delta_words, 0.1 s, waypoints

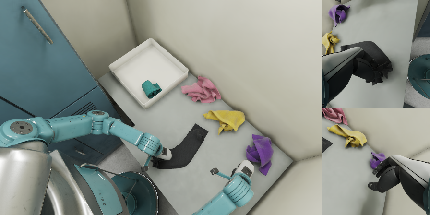R 266 836 88, 0 100 0, 77 0 64, 29, tips 15 25 124, 21 69 125, 4 69 125. L -80 897 157, -42 91 -1, -91 -42 -2, 1, tips 14 -35 125, 22 -51 126, 3 -51 125. Base. Camera 1744, -6 90 43, 100 7 0

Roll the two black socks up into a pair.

R away 1 open 1t500500500i500500500m500500500 L right 11 away 1 tipleft 8 close 1t504467485i497520490m501509496 B500500500
